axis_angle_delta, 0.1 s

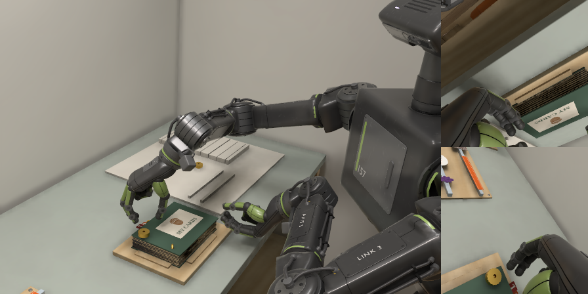R 545 -140 941, -3 2 -100, 100 -4 -3, 36, tips 14 22 124, 24 72 125, 7 72 125, -10 40 59, -22 41 54. L 359 -142 939, 82 -57 0, 6 10 99, 14, tips 15 -32 124, 24 -61 125, 6 -61 125, -10 -40 66, -22 -40 59. Base. Camera 567 738 1528, -18 -89 -42, -98 17 7

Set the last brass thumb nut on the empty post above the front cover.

right position: -2.1 -5.3 0.2; rotation: 0.05 -0.05 1.00 7.0; gripper: 3.6; thumb: 0.1 0.0 0.1; index: -0.1 0.0 0.0; middle: 0.0 0.1 0.0; ring: 0.0 0.0 0.3; little: 0.1 -0.3 0.4
left position: 0.0 -0.1 0.0; gripper: 1.4; thumb: 0.0 0.0 0.0; index: 0.0 0.0 0.0; middle: 0.0 0.0 -0.1; ring: 0.0 0.0 0.0; little: 0.0 0.0 0.0
base: 0.0 0.0 0.0
